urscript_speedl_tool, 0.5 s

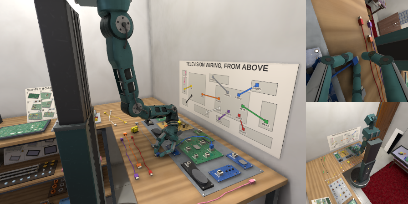R 5 473 707, -60 55 -59, -80 -41 43, 24, tips 0 -19 153, 18 10 152, -17 10 152. Base. Camera 1294, -1 28 96, 100 5 0

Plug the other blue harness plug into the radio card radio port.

speedl(in_tool([0.001, 0.001, 0.000, 0.00, 0.00, 0.00]), a=5)
rq_move(226)
set_thumb([0.000, 0.001, 0.000])
set_index([-0.011, -0.006, 0.000])
set_middle([0.002, 0.001, 0.000])
set_base([0.000, 0.000, 0.000])
